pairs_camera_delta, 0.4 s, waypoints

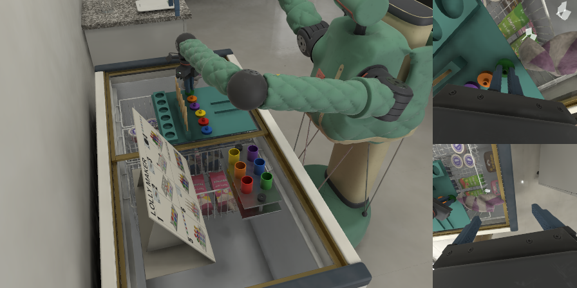R -189 -607 1616, 0 74 67, -32 -63 70, 110. L -117 -240 1569, 0 74 67, 56 -56 62, 13. Base. Camera 906, 0 -74 -67

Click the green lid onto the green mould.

R: position x=+0 y=+0 z=+0 rotation rx=+0.1 ry=+0.0 rz=+0.0 | L: position x=+10 y=-28 z=-53 rotation rx=-0.1 ry=-1.4 rz=-2.6 grip=-13 | base forward=+0 left=+0 turn_left=+0.0
